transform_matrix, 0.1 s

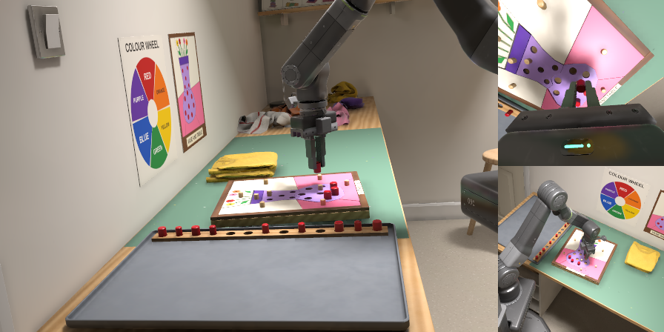R 408 -371 92, 1 1 -100, -89 -46 -1, 17. Base. Camera 733 960 420, -12 -97 -23, -98 14 -10
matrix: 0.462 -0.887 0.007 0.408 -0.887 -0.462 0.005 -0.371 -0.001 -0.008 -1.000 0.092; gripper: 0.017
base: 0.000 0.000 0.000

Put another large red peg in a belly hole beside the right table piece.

matrix: 0.462 -0.887 0.003 0.399 -0.887 -0.462 0.000 -0.378 0.001 -0.002 -1.000 0.069; gripper: 0.010
